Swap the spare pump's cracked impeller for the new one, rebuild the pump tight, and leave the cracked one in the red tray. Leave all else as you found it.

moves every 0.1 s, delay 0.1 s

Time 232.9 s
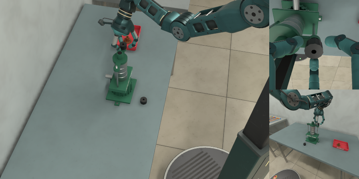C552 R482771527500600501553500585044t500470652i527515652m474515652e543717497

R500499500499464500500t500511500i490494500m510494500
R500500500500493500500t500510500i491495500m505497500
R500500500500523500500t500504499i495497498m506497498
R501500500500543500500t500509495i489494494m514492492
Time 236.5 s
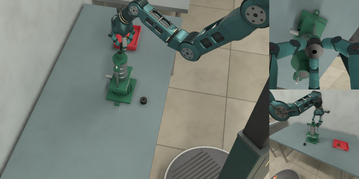C552 R482771527500600500594500466033t500475651i521512651m478513651e551729483

hold
R501500500500491500500t500497501
R501500500500476500500
R500500500500462500500m499501500
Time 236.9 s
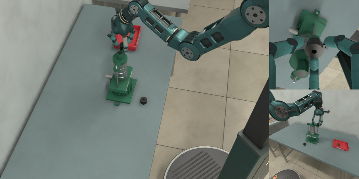C552 R482771527500600500598500482043t500470652i526515652m474515652e551729485

R500500500500452500500t500499500
R500500501500446500500
R500500501500444500500
R500500500500444500500
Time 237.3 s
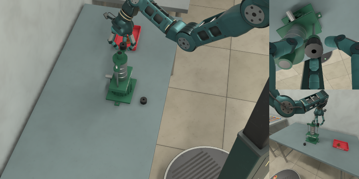C552 R483771527500600501583499556044t500469652i526515652m474515652e546722493

R500500501500445500500
R499499501499449500500t500505500i496498500m505497500
R499499500499456500500t500511500i491495500m509495500
Rt500512500i491495500m510494500
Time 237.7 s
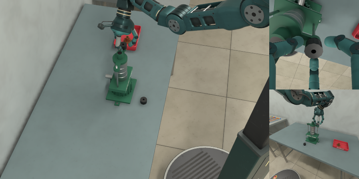C552 R482771527500600500529500596040t500472652i525514652m475514652e538711500

R500500499500509500500t500502499i497498499m503498499
R501501500500535500500t500507496i491495496m510494495
R501501500500549500500t500514492i483490490m519489488
R500500500500554500500t500518491i479488487m523487486
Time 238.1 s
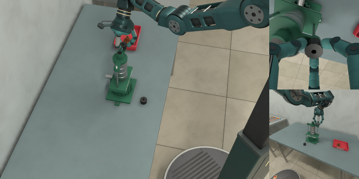C552 R482771527500600500549500587027t500478652i519511651m481511652e539711500

R500500500500555500500i480488488m521488487
R500499499501556500500t500517492m521488488
R500499499501556500500
R500499499500551501500t500509497i490494495m511494495
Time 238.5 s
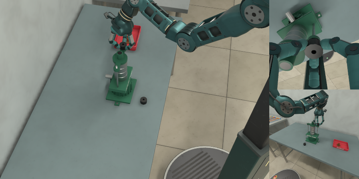C552 R482771527501600500597499523025t500479651i518510651m482510651e548724491

R500499500500544501500t500499500i499500500m500500501
Ri501500500m499500500
R500500499501491500500t500498500i501501500m499501500
R500500500500465500500t500498499i501501499m499501499
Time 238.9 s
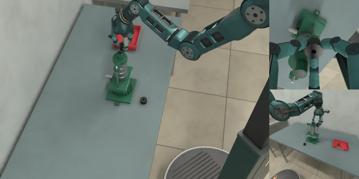C552 R482771527500600501598500482030t500476652i520511651m480511652e551729485

R500500500500452499500t500498499i502501499m498501499
R500500500500446500500t500495500i505503500m495503500
R500500500499444500500t500495501i505503501m495503501
R500500501499444500500
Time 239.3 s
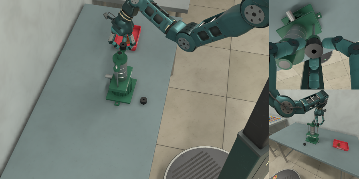C552 R483771527500600501583499556039t500472651i524514651m476514652e546722493

R499500501500445500500i503501501
R499499500500449500500t500504501i497498501m504498501
R500499500500456500500t500510501i491495501m509495500
Rt500511500m509495500
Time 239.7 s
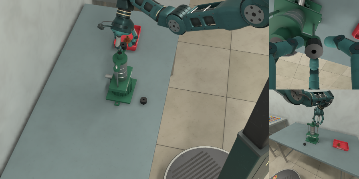C552 R482771527500600501522500598036t500474653i523513653m478513653e536707501

R500500499499509500500t500505498i494496497m507496497
R500500500500535500500t500510495i487493493m514492493
R500500500500548500500t500517491i479488487m523487486
R500500500500554501500t500518491i478487487m523487486
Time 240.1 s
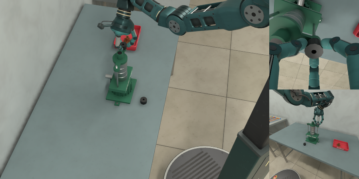C552 R482771527500600500557500582026t500478652i518511652m482510652e541715498

R500499500500556501500
R500499500500556500500
R500499500500555500500
R500499500501551500500t500509496i489494494m512493494
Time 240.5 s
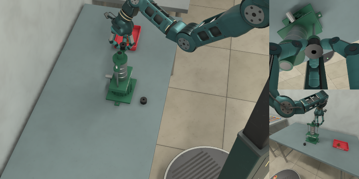C552 R482772527500600500597500523025t500479652i518510651m482510652e548725491

R500499500501545500500t500499500i499500500m501500500
R500499500500523501500i501500500m499500500
R500499500500491501500t500498500i501501500m499501500
R500500500500465500500t500498500i501501500m499501500
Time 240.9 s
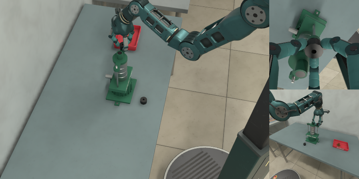C552 R482771527500600500598501482030t500477652i520511652m480511652e551729485

R500500500500451499500t500498500i502501500m498501500
R500501500500446499500t500494500i506503500m494504500
R500500500500445500500
R500500500499444500500
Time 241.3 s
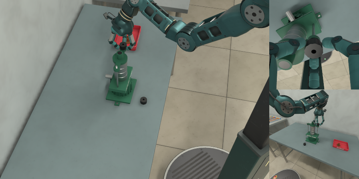C552 R483771527500600501583499555040t500471652i524514652m476514652e546722493

R500500501499444500500
R499499501499449500500t500505500i495497500m506497500
R499499500500456500500t500511500i490494500m510494500
hold
